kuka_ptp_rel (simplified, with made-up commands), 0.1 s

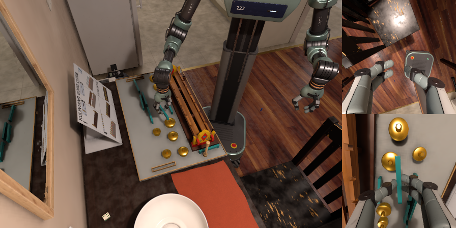R joints -3 23 93 22 -88 50, 405 -374 862, 2 -1 -100, 66 -75 2, 5, tips 0 -11 145, 12 11 146, -12 11 146. L joints -12 18 124 17 -110 100, 342 299 967, 0 4 -100, 0 -100 -4, 23, tips 0 20 146, 12 -19 146, -12 -19 147. Torso joints 875. Base. Camera 1174 -163 1800, -62 -13 -77, -21 98 0

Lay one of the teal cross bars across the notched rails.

R: PTP_REL {A1 -2.11, A2 -1.05, A3 3.21, A4 -0.74, A5 -0.62, A6 -7.08}
R: GRIP(0.0)
L: PTP_REL {A1 0.03, A2 -0.06, A3 -0.02, A4 -0.07, A5 -0.02, A6 -0.04}
L: GRIP(23.4)
